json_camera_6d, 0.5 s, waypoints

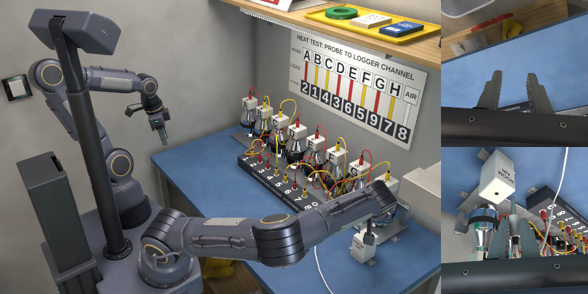R 411 212 1188, 14 40 91, -98 -5 17, 12. L -205 -30 1498, 22 81 54, -13 -53 84, 32. Base. Camera 1030, -5 -84 -54
{"right": {"position": [0.411, 0.212, 1.188], "rotation": [-0.117, 0.916, -0.384, -0.984, -0.054, 0.171], "gripper": 0.012}, "left": {"position": [-0.205, -0.030, 1.498], "rotation": [-0.967, 0.256, 0.012, -0.130, -0.527, 0.840], "gripper": 0.032}, "base": [0.000, 0.000, 0.000]}

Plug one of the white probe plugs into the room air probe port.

{"right": {"position": [0.449, 0.225, 1.233], "rotation": [-0.204, 0.973, -0.111, -0.929, -0.156, 0.337], "gripper": 0.000}, "left": {"position": [-0.205, -0.030, 1.498], "rotation": [-0.966, 0.257, 0.012, -0.130, -0.527, 0.840], "gripper": 0.032}, "base": [0.000, 0.000, 0.001]}
